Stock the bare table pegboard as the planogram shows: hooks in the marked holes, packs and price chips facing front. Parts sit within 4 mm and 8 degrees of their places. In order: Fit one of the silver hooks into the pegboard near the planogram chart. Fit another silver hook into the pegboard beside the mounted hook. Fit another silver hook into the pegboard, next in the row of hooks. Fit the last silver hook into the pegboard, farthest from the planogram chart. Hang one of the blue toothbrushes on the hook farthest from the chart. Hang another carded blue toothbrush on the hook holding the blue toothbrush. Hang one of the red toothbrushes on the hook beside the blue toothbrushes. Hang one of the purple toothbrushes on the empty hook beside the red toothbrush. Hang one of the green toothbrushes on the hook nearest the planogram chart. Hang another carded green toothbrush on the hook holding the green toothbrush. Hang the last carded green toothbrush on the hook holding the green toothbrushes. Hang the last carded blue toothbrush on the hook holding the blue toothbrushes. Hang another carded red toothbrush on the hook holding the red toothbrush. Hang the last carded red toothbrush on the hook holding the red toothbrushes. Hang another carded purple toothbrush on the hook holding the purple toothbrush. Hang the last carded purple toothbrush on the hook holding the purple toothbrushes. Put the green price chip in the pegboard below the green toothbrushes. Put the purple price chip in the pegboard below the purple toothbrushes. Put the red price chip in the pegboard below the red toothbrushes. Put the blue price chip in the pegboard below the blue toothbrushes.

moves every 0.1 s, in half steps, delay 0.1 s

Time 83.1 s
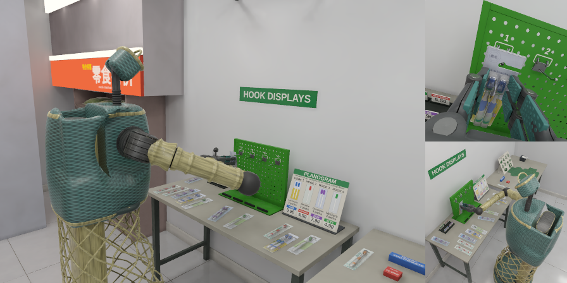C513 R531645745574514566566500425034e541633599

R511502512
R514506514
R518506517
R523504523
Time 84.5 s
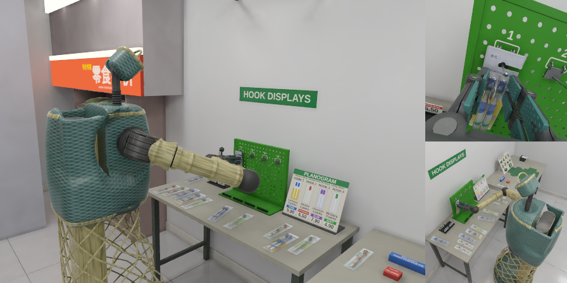C513 R540647753574514566566500425034e541632604

R504504505504500493500
R506504506504500493500
R505504503505500496500e496514499
R502502501e497512498
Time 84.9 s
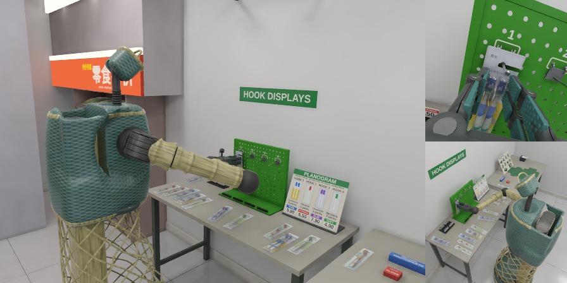C513 R541648754575509566566499425034e541633604

R500500500501500498521
R499498502
hold
hold
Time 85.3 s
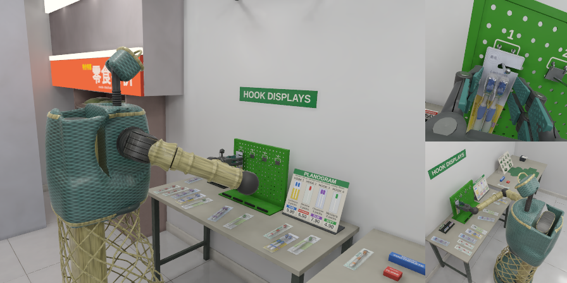C513 R542648754575508566566500425055e540634604

hold
hold
hold
hold
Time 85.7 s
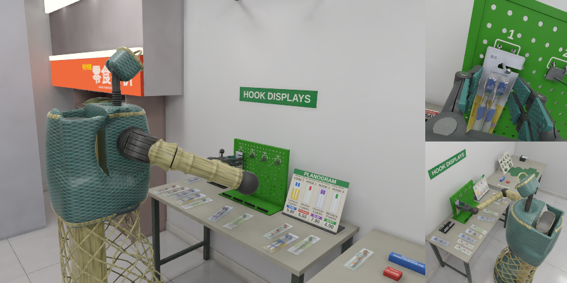C513 R542648754575508566566500425055e540634604

hold
hold
R488500489
R472500474
R454500450499500502500
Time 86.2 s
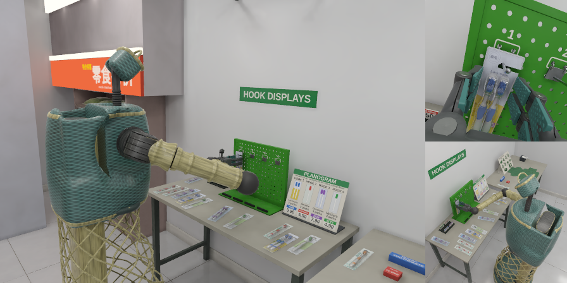C513 R540648752575508566566500425055e540635602

R445500427497500505500
R460504409492500509500
R485510396486500514500
R515514390481500521500e509470393
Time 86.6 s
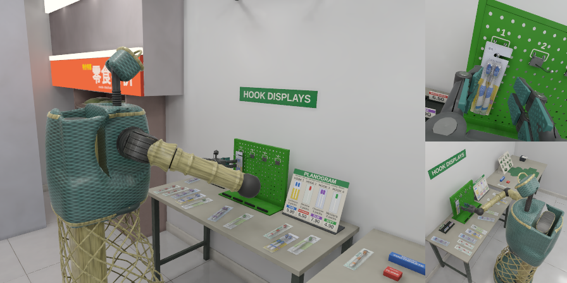C513 R530649736574514566567500425055e542633588

R538516388479500524510e506460379
R553518391477500523500e502450377
R559518393477500523500
R564520393478502526500
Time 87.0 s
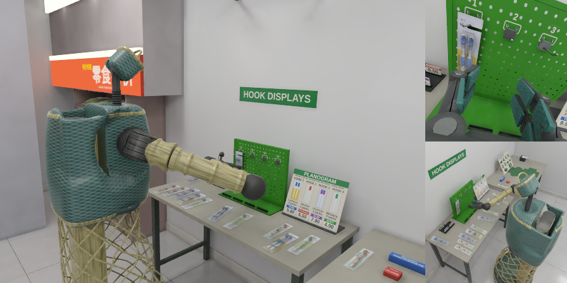C513 R537652715570534563567499426065e543626568

R562520395478502526500
R562520395476500525500e478444392
R564522396476500525500
R563522398479500524500
